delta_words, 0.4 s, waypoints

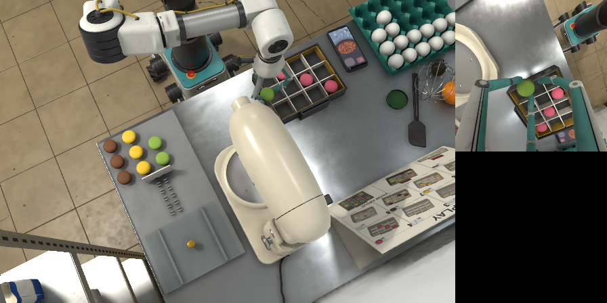R 73 1081 508, -1 100 0, 50 0 87, 41, tips 0 -28 199, 20 12 198, -26 15 199. Base. Camera 1189, -3 96 28, 100 3 0

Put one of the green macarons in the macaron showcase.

R right 149 down 4 away 30 cw 2 close 15t500504499i500501500m504495499
